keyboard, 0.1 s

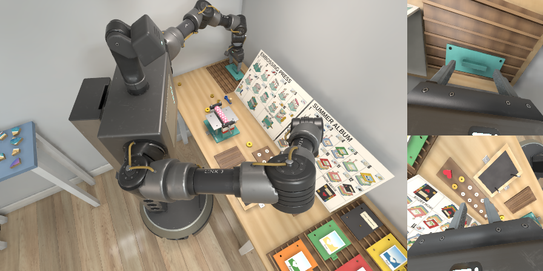R 306 816 351, 0 100 0, -100 0 8, 40. L 172 951 1165, 0 100 0, -46 0 89, 86. Base. Camera 1027, -3 84 54, 100 4 0

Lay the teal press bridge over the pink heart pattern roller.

L> d1 f9 w1
